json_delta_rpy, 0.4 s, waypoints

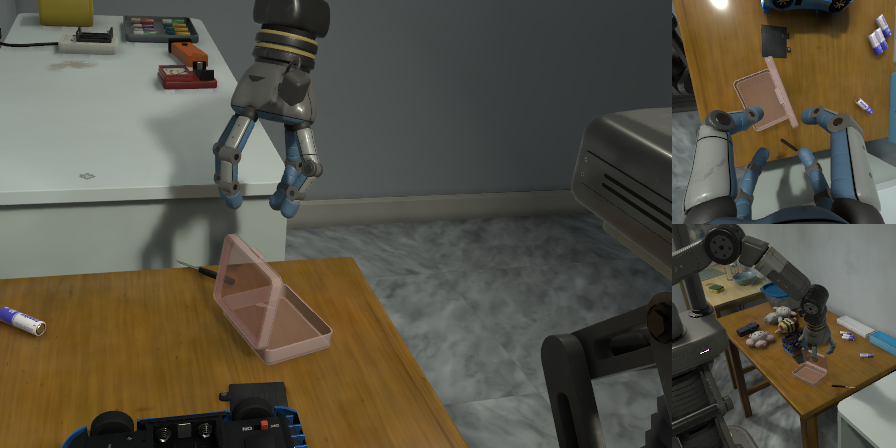R 238 428 130, -27 21 -94, 75 66 -7, 58, tips 0 -38 123, 33 0 124, 0 33 124, -34 0 124. Camera -399 555 420, 85 -28 -44, -27 -96 8

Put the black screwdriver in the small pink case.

{"arm": {"position": {"x": 18.1, "y": 9.9, "z": -6.5}, "rotation": {"roll": 2.1, "pitch": 8.1, "yaw": -27.5}, "grip": 0.22, "thumb": {"thumb_x": 0.0, "thumb_y": 17.2, "thumb_z": -4.2}, "index": {"index_x": -19.6, "index_y": 0.0, "index_z": -7.0}, "middle": {"middle_x": 0.0, "middle_y": -19.7, "middle_z": -7.1}, "ring": {"ring_x": 21.1, "ring_y": 0.0, "ring_z": -7.0}}}
